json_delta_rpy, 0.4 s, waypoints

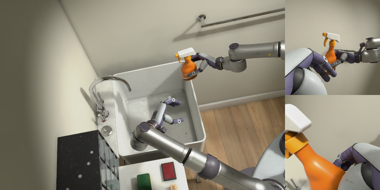R 633 -109 574, 52 74 -42, 82 -57 2, 44, tips 17 18 137, 25 79 138, 5 80 138, -14 80 134. L 520 144 634, -45 -64 -62, -64 72 -27, 60, tips 17 -13 136, 26 -90 138, 5 -89 138, -15 -90 134. Camera 104 646 1864, 42 -33 -84, -79 -58 -16

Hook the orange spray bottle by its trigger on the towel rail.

{"right": {"position": {"x": 10.9, "y": -29.8, "z": -28.5}, "rotation": {"roll": -1.3, "pitch": 4.6, "yaw": -12.1}, "grip": 0.28, "thumb": {"thumb_x": 3.0, "thumb_y": 25.1, "thumb_z": -5.1}, "index": {"index_x": -1.0, "index_y": -13.5, "index_z": -3.0}, "middle": {"middle_x": 0.0, "middle_y": -7.1, "middle_z": -1.8}, "ring": {"ring_x": 0.0, "ring_y": -4.5, "ring_z": -1.0}}, "left": {"position": {"x": -0.2, "y": -0.2, "z": 0.0}, "thumb": {"thumb_x": 0.5, "thumb_y": -0.4, "thumb_z": 0.3}, "index": {"index_x": 0.0, "index_y": 0.1, "index_z": 0.0}, "middle": {"middle_x": 0.0, "middle_y": -0.8, "middle_z": -0.4}, "ring": {"ring_x": 0.0, "ring_y": -0.2, "ring_z": 0.0}}}
